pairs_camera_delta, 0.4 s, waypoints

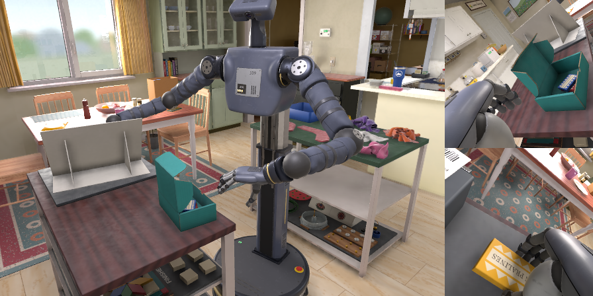R -589 27 1715, 2 94 35, -47 -29 83, 48, tips 15 14 124, 21 77 125, 4 77 125, -13 77 121, -28 73 109. L 44 143 973, -36 80 48, 84 51 -21, 71, tips 15 -4 125, 21 -90 126, 4 -90 125, -12 -91 121, -27 -91 108. Base. Camera 1468, -2 -94 -34

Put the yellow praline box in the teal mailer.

R: position x=+4 y=-107 z=-113 rotation rx=-12.4 ry=-11.3 rz=-8.5 grip=-15 thumb thumb_x=+0 thumb_y=+15 thumb_z=-2 index index_x=+0 index_y=-8 index_z=-1 middle middle_x=+0 middle_y=-5 middle_z=-1 ring ring_x=+0 ring_y=-2 ring_z=+0 little little_x=+0 little_y=+0 little_z=+0 | L: position x=+0 y=+0 z=+0 thumb thumb_x=+0 thumb_y=+0 thumb_z=+0 index index_x=+0 index_y=+0 index_z=+0 middle middle_x=+0 middle_y=+0 middle_z=+0 ring ring_x=+0 ring_y=+0 ring_z=+0 little little_x=+0 little_y=-1 little_z=+0 | base forward=+0 left=+0 turn_left=+0.0
